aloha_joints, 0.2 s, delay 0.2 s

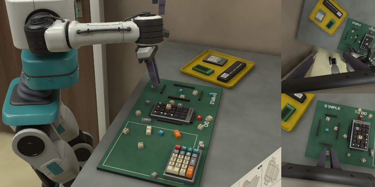R joints 95 12 -106 103 -103 80 118, 439 -27 853, 24 -10 -96, -41 -91 0, 15. L joints 115 35 -92 85 -70 104 -127, 480 180 1100, 0 0 -100, 0 -100 0, 128. Torso joints 340. Base. Camera 182 -1251 1580, 13 84 -53, 99 -15 1
[2.013, 0.603, -1.598, 1.492, -1.219, 1.817, -2.213, 1.00, 1.658, 0.215, -1.858, 1.801, -1.794, 1.403, 2.052, 0.12, 0.340, 0.000, 0.000, 0.000]

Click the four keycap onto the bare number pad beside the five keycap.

[2.016, 0.602, -1.597, 1.488, -1.217, 1.821, -2.215, 1.00, 1.725, 0.495, -1.864, 1.966, -1.792, 1.248, 1.349, 0.06, 0.338, 0.000, 0.000, 0.000]
